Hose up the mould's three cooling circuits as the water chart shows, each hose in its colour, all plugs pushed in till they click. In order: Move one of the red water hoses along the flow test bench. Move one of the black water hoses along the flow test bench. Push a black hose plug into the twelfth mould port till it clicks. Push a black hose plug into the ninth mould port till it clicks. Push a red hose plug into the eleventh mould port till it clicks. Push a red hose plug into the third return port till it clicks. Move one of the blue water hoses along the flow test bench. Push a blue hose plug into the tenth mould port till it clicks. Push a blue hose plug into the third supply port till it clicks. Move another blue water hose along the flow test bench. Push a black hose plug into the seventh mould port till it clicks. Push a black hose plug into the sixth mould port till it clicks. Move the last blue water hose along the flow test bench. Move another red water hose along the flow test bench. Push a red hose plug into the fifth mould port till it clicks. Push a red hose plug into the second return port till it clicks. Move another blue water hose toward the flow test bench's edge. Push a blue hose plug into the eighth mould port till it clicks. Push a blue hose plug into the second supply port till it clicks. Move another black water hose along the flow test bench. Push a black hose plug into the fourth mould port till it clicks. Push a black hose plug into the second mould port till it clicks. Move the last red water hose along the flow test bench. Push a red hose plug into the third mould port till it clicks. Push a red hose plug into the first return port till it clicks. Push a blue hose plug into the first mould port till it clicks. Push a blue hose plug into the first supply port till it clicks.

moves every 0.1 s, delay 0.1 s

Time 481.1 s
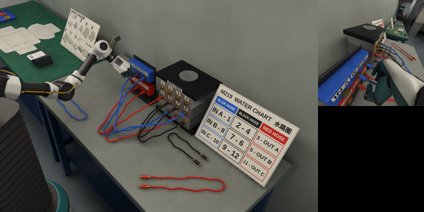C540 R460740615528590535578500437014t517526606i517568607m506543575r490540567l479539559e377734561

R493494499497482502500
R493495499497482502500
R492496499497482501500
R492497499497482501500
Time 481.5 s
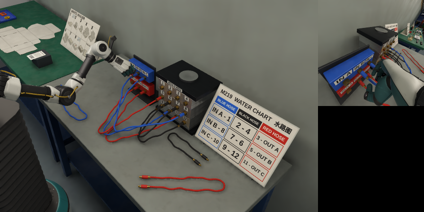C540 R457739615517592536592499460014t517526606i517568607m506543575r490540567l479539559e380737555

R491498500497482501500
R490498500497482501500
R488498500498483501500
R486498500498486501500
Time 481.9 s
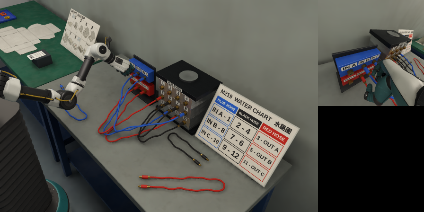C540 R453739615506594535599500485014t517526606i517568607m506543575r490540567l479539559e382739549

R485497501498489500500
R489498501499493500500
R494498500
hold
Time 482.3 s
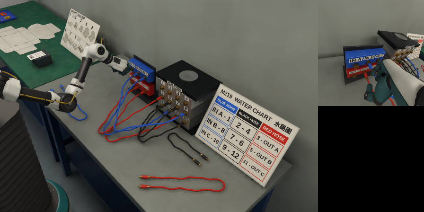C540 R449739615502594534600500496014t517526606i517568607m506543575r490540567l479539559e382740547

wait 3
R499498499
R499498498
hold
hold
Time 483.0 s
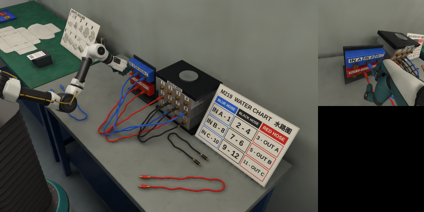C540 R449739615502594534600500496014t517526606i517568607m506543575r490540567l479539559e382740547

hold
B499499499
B498497499
B497493499
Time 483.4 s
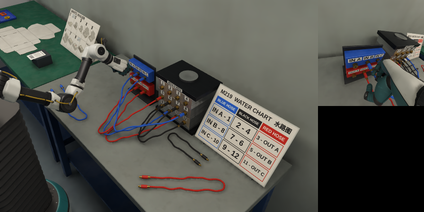C540 R450739614502594534600500495014t517526606i517568607m506543575r490540567l479539559e383740546

B496488498
B495483497
B494480496
B492477496
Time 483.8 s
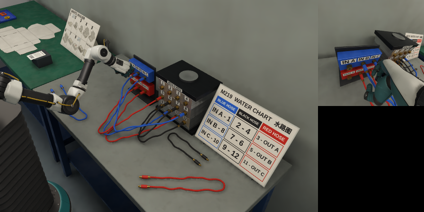C540 R456739608502594534600500495014t517526606i517568607m506543575r490540567l479539559e389740541

B491473495
B489469495
B488467494
B488464494
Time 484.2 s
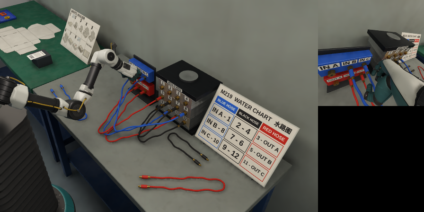C540 R467739597502594534600500493014t517526606i517568607m506543575r490540567l479539559e399740530

B487460493
B486458493
B485457492
B484455492
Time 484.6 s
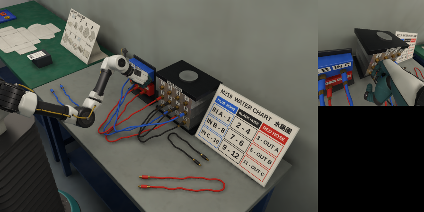C540 R483739582503594534600500491014t517526606i517568607m506543575r490540567l479539559e413740516

B484453492
B484453492
B484453491
B484452491
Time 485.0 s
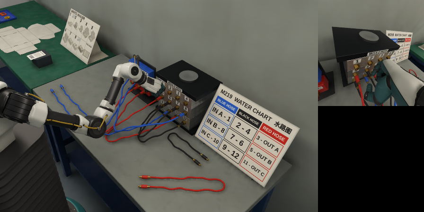C540 R500739563504594534599500488014t517526606i517568607m506543575r490540567l479539559e428740500

B484452492
B484454492
B484454492
B484455492
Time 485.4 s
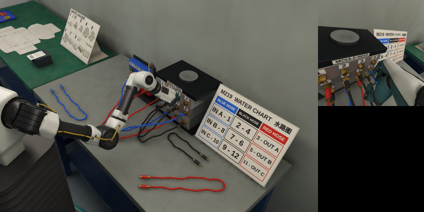C540 R517739544505594534599500486014t517526606i517568607m506543575r490540567l479539559e444740483

B485457492
B486459492
B487461493
B488464494
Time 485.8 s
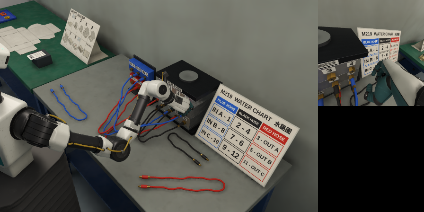C540 R532739527506594533599500484014t517526606i517568607m506543575r490540567l479539559e457740467

B489466494
B490469495
B491473495
B492477496
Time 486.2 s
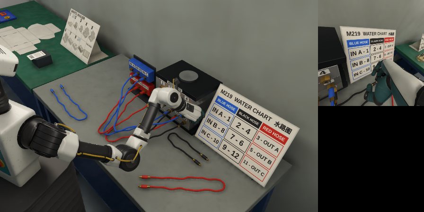C540 R543739514506594533598500482014t517526606i517568607m506543575r490540567l479539559e467740455

B493481497
B494484497
B496488498
B498492499
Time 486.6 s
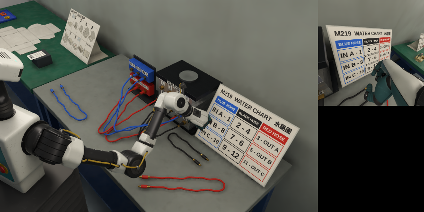C540 R548739507506594533598500481014t517526606i517568607m506543575r490540567l479539559e472740449

hold
hold
hold
hold
